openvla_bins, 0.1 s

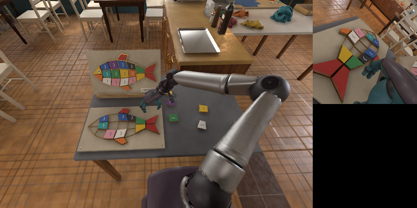R -27 29 790, -1 61 79, -98 14 -12, 60, tips 15 9 124, 24 84 125, 7 85 126, -10 40 66, -21 39 60. Base. Head -3 52. Camera 704, 0 -62 -79

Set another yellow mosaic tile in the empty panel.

149 126 130 127 130 130 160 128 128 128 128 128 128 128 128 128 128 128 128 128 128 128 128 128 128 128 128
